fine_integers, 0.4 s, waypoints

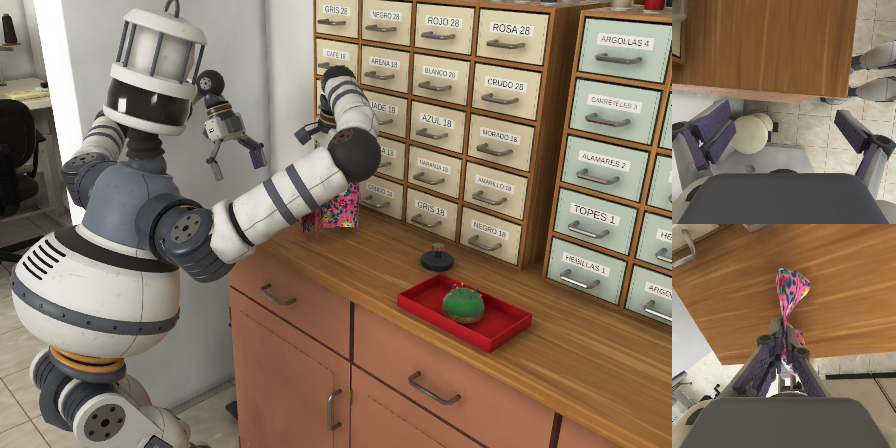R 427 -112 981, 5 18 -98, -25 -95 -19, 4. L 410 196 931, 4 -42 -91, -100 -9 0, 120. Camera -454 -1087 1462, 62 67 -40, 73 -68 0
42685,-11186,98067,-29293,3864,-365,381,41044,19577,93132,20727,-19012,4628,12000

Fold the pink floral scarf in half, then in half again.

42874,-10770,98647,-29843,3536,-277,532,41032,19576,93059,20724,-18996,4606,12000
